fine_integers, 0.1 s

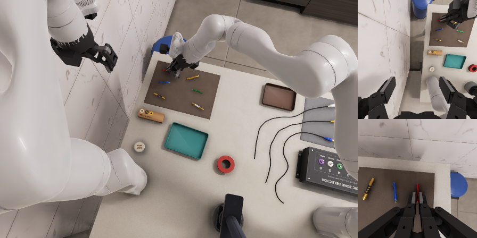R 495 289 32, -2 48 -88, 100 3 -1, 5. L 308 447 330, 0 0 -100, -2 -100 0, 85. Camera 27 162 903, 30 6 -95, 20 -98 0
49532,28889,3215,-19116,-19595,-4845,472,30759,44681,32959,31384,-236,45,8540

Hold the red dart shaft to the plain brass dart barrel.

49590,28671,5958,-18790,-19589,-4952,11,32013,40835,32317,30765,-3573,597,4540
